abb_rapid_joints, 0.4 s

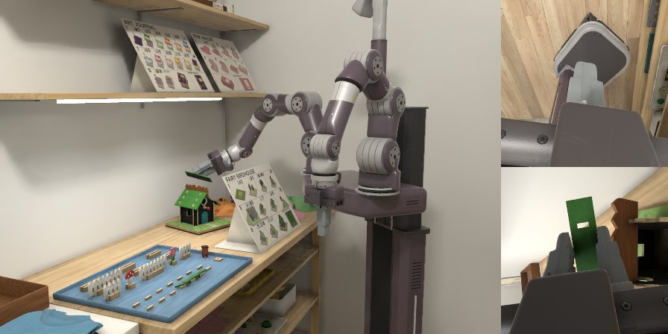R joints 68 23 57 62 97 49 -76, 411 -620 224, 88 -17 -45, -48 -42 -77, 27. L joints 25 -13 52 109 1 32 3, 300 299 194, 0 0 -100, 48 -88 0, 0. Torso joints 749. Base. Camera 929 1461 550, -34 -93 -14, -94 34 -1
T_ROB_R: MoveAbsJ [68.5,22.6,56.6,61.9,97.3,49.3,-76.2], vmax, fine, tool0;
T_ROB_R: g_MoveTo 26.8;
T_ROB_L: MoveAbsJ [25.2,-13.2,52.2,108.9,0.6,32.0,3.1], vmax, fine, tool0;
T_ROB_L: g_MoveTo 0.0;
Set_torso [748.7];
Set_base [0.0,0.0,0.0];

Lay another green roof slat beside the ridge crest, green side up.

T_ROB_R: MoveAbsJ [70.5,32.6,55.8,56.9,98.8,47.5,-73.4], vmax, fine, tool0;
T_ROB_R: g_MoveTo 0.0;
T_ROB_L: MoveAbsJ [25.2,-13.1,52.2,108.9,0.4,32.0,3.3], vmax, fine, tool0;
Set_base [-0.2,-0.2,0.0];
